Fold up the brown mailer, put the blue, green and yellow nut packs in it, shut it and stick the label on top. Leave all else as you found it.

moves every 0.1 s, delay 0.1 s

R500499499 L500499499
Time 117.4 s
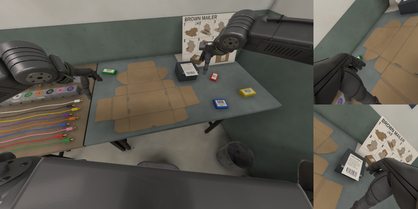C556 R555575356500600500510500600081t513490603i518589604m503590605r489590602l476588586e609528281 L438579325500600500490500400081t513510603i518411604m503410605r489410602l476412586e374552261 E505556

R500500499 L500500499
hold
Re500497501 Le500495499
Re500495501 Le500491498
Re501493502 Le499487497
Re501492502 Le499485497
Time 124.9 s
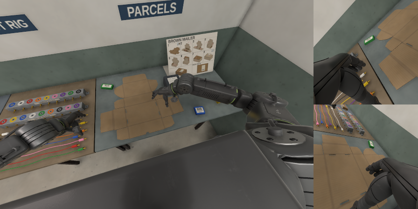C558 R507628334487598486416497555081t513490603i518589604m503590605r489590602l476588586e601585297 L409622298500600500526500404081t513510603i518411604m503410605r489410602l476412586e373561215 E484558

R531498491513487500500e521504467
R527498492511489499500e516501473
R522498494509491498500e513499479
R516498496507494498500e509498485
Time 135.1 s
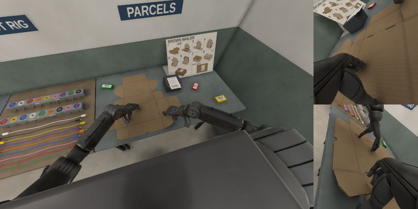C558 R520656323489599505409488539028t510511591i513566591m505537562r492534555l482532550e605598272 L462662333501600503443503418081t513510603i518411604m503410605r489410602l476412586e413614248 E484558

R454486490500511501500t507503499
R451501490500512501500t507503499 Lt503496501
R453515490500512501500t506501500 Lm502500501
R460527492500513500500t503498501
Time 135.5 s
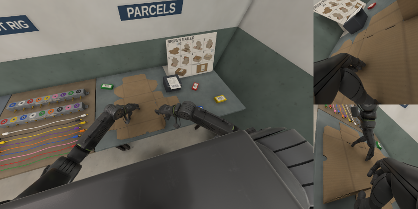C558 R507648320490599506414488550022t516517589i513566591m505537562r492534555l482532550e595609269 L462662333501600503443503418081t513509603i518411604m503410605r489410602l476412586e414614248 E484558

R467533493501513501500t500497501
R477536494501510500500t499498501
R485535496501506500500t497498501 Lt501497501
R492525498t497498501 Lm500501500
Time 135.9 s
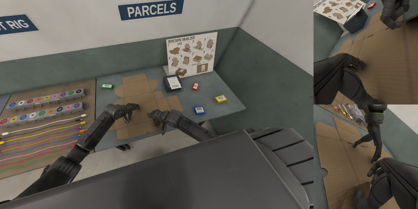C558 R496658318490599507422488561025t518514590i513566591m505537562r492534555l482532550e581619261 L462662333501600503443503418081t514509603i518411604m504410605r489410602l476412586e414614248 E484558

R497514500t496499501 Lt501497501
Rt497499501
Rt497499501 Lm501501501
Rt497498501
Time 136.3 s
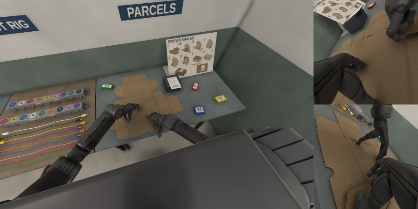C558 R493663317491599508423488563025t515514590i513566591m505537562r492534555l482532550e578621260 L462662334501600502443503418081t513509603i518411604m503410605r489410602l476412586e414614249 E484558

Rt497498501
Rt497498501 Lm501502501
R500507502t497498501
hold
Rt497498501
Rt497498501 Lm502503501
hold
Rt497497501
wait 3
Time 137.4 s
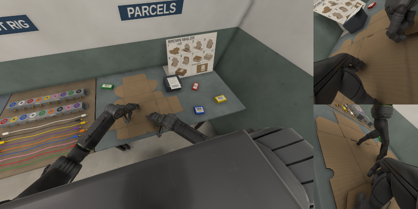C558 R493663317491599507423488563026t513513590i513566591m505537562r492534555l482532550e578621260 L462662334501600502443503418081t513509603i518411604m503410605r489410602l476412586e414614249 E484558

Rt498497501 Lm501504502
Lt501497501
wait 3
Rt499497501 Lt501497500
hold
Rt499497502
Lt501497501m502505501
Rt500497502
hold
hold
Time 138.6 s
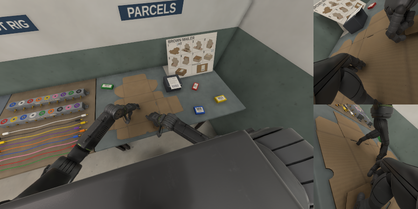C558 R493663317491599507423488563026t514513590i513566591m505537562r492534555l482532550e578621260 L462662334501600503443503418081t513509603i518411604m503410605r489410602l476412586e414614249 E484558

L500508499
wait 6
R497501516500497501500
R495494531500495501500
R495490546502492500500t499499501
R498486551503491499500 Lm502505501
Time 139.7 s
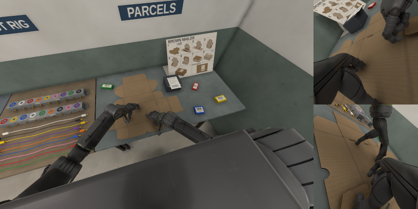C558 R492662321491599507422489561028t515511591i513566591m505537562r492534555l482532550e577620264 L462662334501600503443503418081t513509603i518411604m503410605r489410602l476412586e414614249 E484558

R506488553506491498500
R513492554508491497500t499502499 Lm500504502
R518496555510491496500 Lt499496501
R520497555510491495500e503483533 Lt499496500
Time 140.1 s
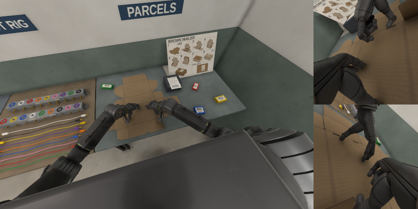C558 R494659338492599511416488552028t514511591i513566591m505537562r492534555l482532550e578616279 L462662333501600503443503418081t514510603i518411604m504411605r489410602l476412586e414614248 E484558

R520497556510492495500
R521498555510492494500 Lt499496501
R522500555510492495500
R523503554510492495500
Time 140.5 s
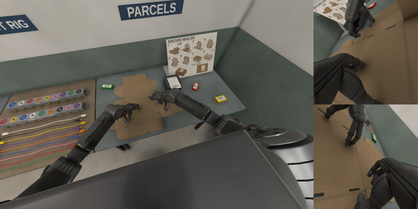C558 R501658357497598522410488542027t513512591i513566591m505537562r492534555l482532550e578610290 L462662333502600503443503418081t513510602i518411604m504410605r489410602l476412586e414614248 E484558

R525508553509493496500
R525513549509493497500 Lt499495501
R518519534
R510521518 Lm500503501
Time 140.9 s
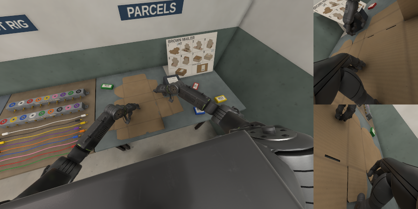C558 R509660375499595531406488532027t513512591i513566591m505537562r492534555l482532550e576604299 L463662333502600503443503418081t513510603i518411604m504411605r489410602l476412586e414614248 E484558

R500517504
R494509499501500499500
R491503497
R490502497t501501500
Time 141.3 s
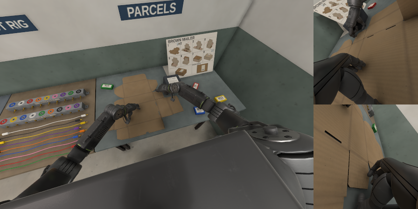C558 R510665380499594535405488530027t512512591i513566591m505537562r492534555l482532550e572604302 L462662333501600503443503418081t513510603i518411604m503410605r489410602l476412586e414614248 E484558

R492502497t502501500 Lm501503502
R495500498
R497495498t503501500
R498487499499501501500
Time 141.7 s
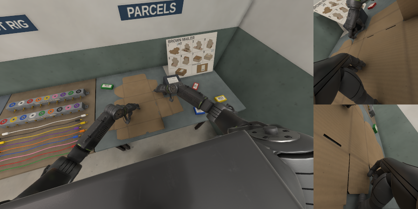C558 R509665379500594535405489530026t512513590i513566591m505537562r492534555l482532550e572605301 L463662333502600503443503418081t513510603i518411604m503411605r489410602l476412586e414614248 E484558

R495478499495504503500t503501500
R491472499491507504500
R484469497488508505500 Lt499495501m501502501
R476469495488509506500t503502499
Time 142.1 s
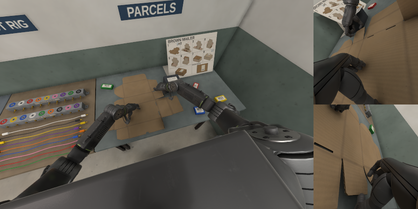C558 R507660379498595531407488533027t512512591i513566591m505537562r492534555l482532550e573603302 L462662333502600503443503418081t513510603i518411604m503411605r489410602l476412586e414614248 E484558

R468472493488509506500t504503499
R463479491488509506500
R459490490488509506500t506503499
R457500490489509506500
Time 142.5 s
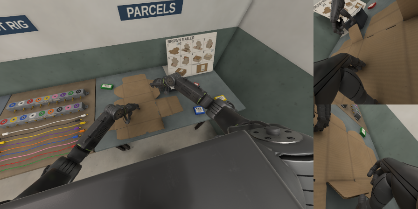C558 R499649377495598518411487544027t511512590i513566591m505537562r492534555l482532550e570602305 L462662333501600503443503418081t512510603i518411604m503411605r489410602l476412586e413614248 E484558

R459513491491510504500t506501500
R462522491494511503500
R469530493497511502500t500497501 Lm502502502
R475533494499511501500t499498501
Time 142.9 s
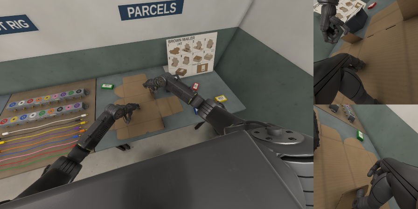C558 R486651374491599507417488555023t517516590i513566591m505537562r492534555l482532550e560605305 L463662333501600503443503418081t513510603i518411604m504410605r489410602l476412586e414614248 E484558

R483534495t498498501
R489532496501505500500t498498501 Lm501502501
R494522498t498498500
Rt498498500 Lm500502501
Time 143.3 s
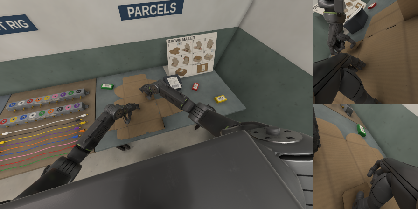C558 R479662372491599507423488563025t516514590i513566591m505537562r492534555l482532550e552608302 L463662333502600503443503418081t514509603i518411604m504410606r489410602l476412586e414614248 E484558

R500507499500500500500t498499500
R500507500t500498501
hold
hold
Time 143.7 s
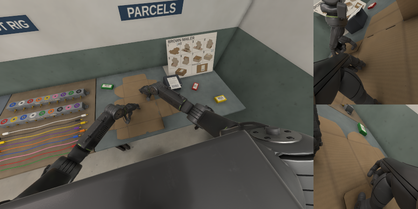C558 R478663372491599508424488563025t513514590i513566591m505537562r492534555l482532550e550608303 L462662334501600503443503418081t512509603i518411604m503410605r489410602l476412586e414614249 E484558

hold
Rt500498501 Lm502503501
hold
hold
hold
Rt501498501
hold
Rt501497501
hold
hold
Rt501497501 Lm502504501
hold
Rt502497501
hold
hold
hold
hold
Lt500496501
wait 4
Rt502497501
hold
hold
Rt503497502
hold
hold
R505500485500497501500
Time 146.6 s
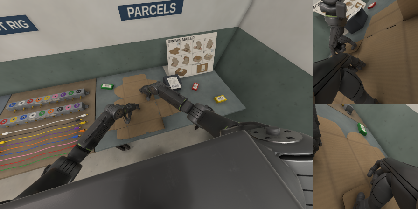C558 R478663372491599507423488563026t514513590i513566591m505537562r492534555l482532550e550608303 L462662333501600503443503418081t513510603i518411604m503410605r489410602l476412586e414614249 E484558

R512493471500493501500 Lm502504502
R526488464500489501500
R538485468501487501500
R550488476500486500500t499500500 Lt498496501m500503502
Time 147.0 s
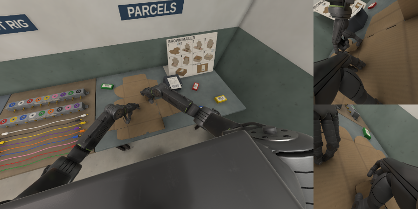C558 R485660362490599507418488555029t517510592i513566591m505537562r492534555l482532550e563610298 L463662333502600503443503418081t514510603i518411604m504410605r489410602l476412586e414614248 E484558

R557493484500486500500t497502499
R561496489499486500500
R564499492499487500500t498502499m501499500 Lt498496500
R564502496499488500500t499501499i500497500 Lm500503501
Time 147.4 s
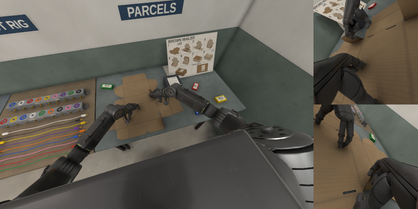C558 R501658358489599506411488544028t514512591i513567591m505537562r492534555l482532550e577607296 L463662333502600503443503418081t513510603i518411604m504411606r489410602l476412586e414614248 E484558

R564504500500490500500
R563506503500491500500 Lt498496501
R562507504500492500500
R562507504499492500500
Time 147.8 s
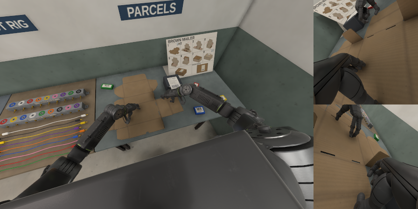C558 R523659357488599505406488533026t514513591i514565591m506536562r492534555l482532550e590601293 L462662333502600503443503418081t513510602i518411604m503411605r489410602l476412586e414614248 E484558

R559508503499493500500m499500500
R542513502500495500500
R521518501 Lm501502502
R503516499
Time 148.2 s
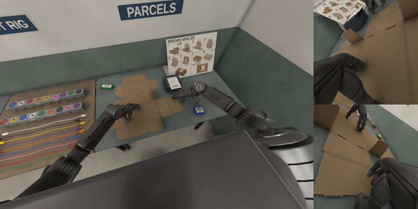C558 R540663358488599503404487526026t514513590i514565591m505536562r492534555l482532550e596598290 L462662333501600503443503418081t513510603i518411604m503411605r489410602l476412586e414614248 E484558

R494509499
R491503498
R489502498 Lm501502501
R491502498t500501500
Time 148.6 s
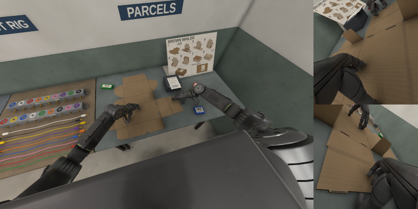C558 R539665358488599503404488525026t513512590i514565591m505536562r492534555l482532550e594599290 L462662333501600503443503418081t512510603i518411604m503411606r489410602l476412586e414614248 E484558

R494500499
R496495499t501502500
R495487499 Lt499496501
R492478498t502502499 Lm502501501
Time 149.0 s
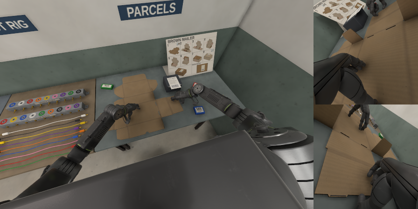C558 R538664358488599503404488525027t512511591i514565591m505536562r492534555l482532550e595599290 L462662333501600503443503418081t512510603i518411604m503411605r489410602l476412586e413614248 E484558

R490472498
R490478497t503504499
R492487498t504504498
Lt500496500m502500501
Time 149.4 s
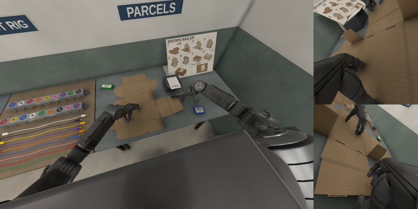C558 R537657357488599504404488525027t512511591i514565591m505536562r492534555l482532550e597596290 L462662333501600503443503418081t512510603i518411604m503411605r489410602l476412586e413614248 E484558

Rt504505498
Lt499495501
Rt504504498
hold
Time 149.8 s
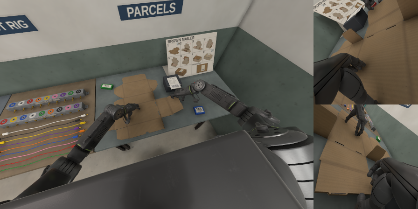C558 R537656357488599504404488525026t513513591i514565591m505536562r492534555l482532550e598596290 L462662333501600503443503418081t513510602i518411604m503411605r489410602l476412586e413614248 E484558

hold
Lt500495501
Lm502499502
hold
Rt504503499
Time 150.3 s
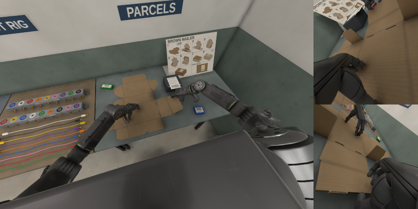C558 R537656357488599504404488525025t513513590i514565591m505536562r492534555l482532550e598596290 L462662333501600503443503418081t513510603i518411604m503411605r489410602l476412586e413614248 E484558

hold
Lm502500501
Rt505502499
Rt504502499 Lm502499500
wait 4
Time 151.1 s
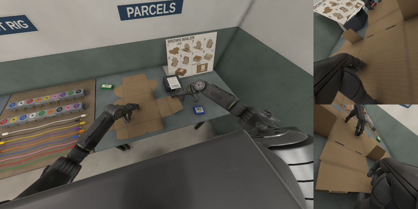C558 R537656357488599504404488525025t514513590i514565591m505536562r492534555l482532550e598596290 L462662333501600503443503418081t513509603i518411604m503411605r489410602l476412586e413614248 E484558

hold
Rt504502500
hold
hold
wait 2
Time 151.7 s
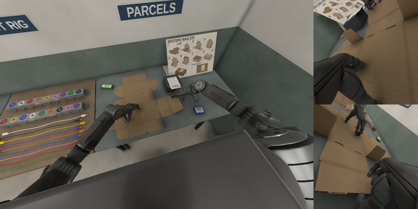C558 R537656357488599504404488525026t513512591i514565591m505536562r492534555l482532550e598596290 L462662333501600503443503418081t513509603i518411604m504411605r489410602l476412586e413614248 E484558

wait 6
Lm501498501
hold
Rt504504499
hold
Lm501498500
hold
hold
hold
hold
hold
Lt501496501
hold
Lm502498501
hold
R490496497
R480485494
R468477491
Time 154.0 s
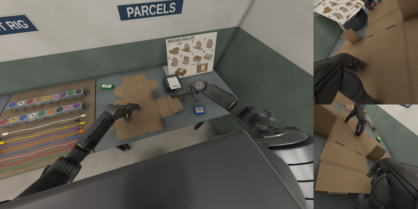C558 R537656357488599503404488525026t513513591i514565591m505536562r492534555l482532550e598596290 L462662333501600503443503418081t513510603i518411604m503411605r489410602l476412586e413614248 E484558

R457477488t505505498
R450485486 Lm502497501
R447497485
R453496487
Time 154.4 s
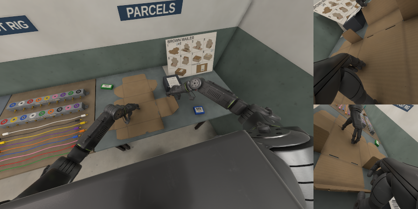C558 R526647355489599504404488525022t515516589i514565591m505536562r492534555l482532550e597595293 L462662333501600503443503418081t512509603i518411604m503409605r489410602l476412586e413614248 E484558

R467479491t501498502e494499509 Lm501500501
R473468492500500501500t500496502
R466474490t498496502 Lm499500501
R455496485499502499500t496497501 L500502499m499501501
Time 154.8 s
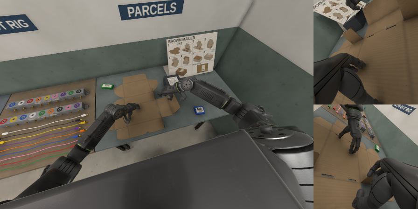C558 R514641351489599503404488525022t518516589i514565591m505536562r492534555l482532550e595595295 L463662333501600503443503418081t514509603i518411604m505409605r489410602l476412586e414614248 E484558

R452520482498507497500 L499489499
R455536480498511494500 L493478494500502499500m499501501
R459543477498514493500 L481470480503507498500t500500501m499501500
R466537478499512493500 L476473471504509497500t500503500m499501499
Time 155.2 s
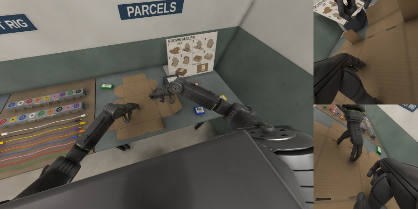C558 R499645345492600502405492531025t514514590i514565591m505536562r492534555l482532550e586601296 L462659332501600502443502418081t513506603i518411604m504410606r489410602l476412586e413613247 E484558

R478523484499508496500 L481483476t499504500
R489511492500504498500
hold
Lt500501500
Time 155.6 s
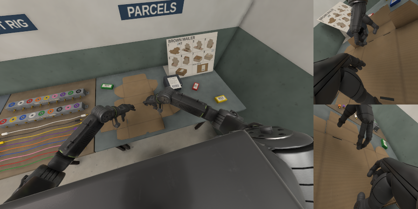C558 R491654340498600501409498541025t514513590i514565591m505536562r492534555l482532550e578608294 L456652326504600506437507423081t513510603i518411604m503411605r489410602l476412586e404610241 E484558

R502500500
hold
hold
R501499498 L499500498
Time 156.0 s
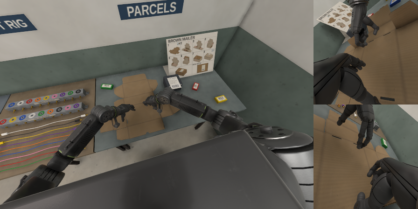C558 R491655340498600501409498542025t514513590i514565591m505536562r492534555l482532550e577608293 L456652325504600505437507423081t513511603i518411604m503411605r489410602l476412586e404610240 E484558

R501500498 L500500498
hold
R501500498
hold
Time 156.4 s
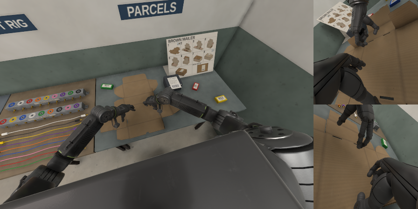C558 R491655340498600501409498542025t514513590i514565591m505536562r492534555l482532550e577608293 L456653325504600505437507423081t513511603i518411604m503411605r489410602l476412586e404610240 E484558

hold
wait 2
Rt500498503i499503504m500500503r500500501
Rt500493509i500510510m500503516r500499509l500500502
Rt501485513i502518512m499520535r499507531l501500519
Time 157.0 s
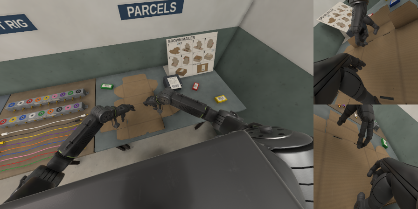C558 R491655340498600501409498542027t514512592i513568594m505536564r492533556l482532550e577608293 L456653325504600505437507423081t513511603i518411604m503411605r489410602l476412586e404610240 E484558

Rt501480510i504518508m498540537r497534545l498518538
Rt501484503i504510503m499549524r498550536l494547535
Rt498491500i503504500m500531508r499544515l493550517
Rt498496499m500517500r500527501l496536497
